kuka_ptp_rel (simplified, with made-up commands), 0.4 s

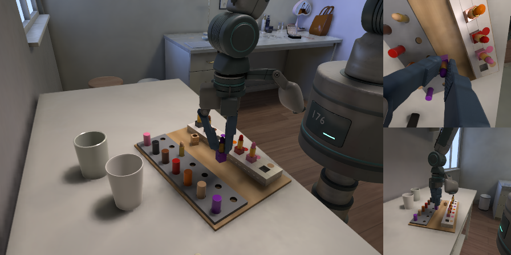R joints -5 40 114 4 27 -65, 516 47 89, -2 3 -100, -91 41 3, 12. Torso joints 248. Base. Camera 765 482 419, -31 -81 -50, -94 34 3

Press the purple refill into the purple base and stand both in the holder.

PTP_REL {A1 8.83, A2 -1.30, A3 2.87, A4 -1.26, A5 -1.49, A6 -14.63}
GRIP(0.3)
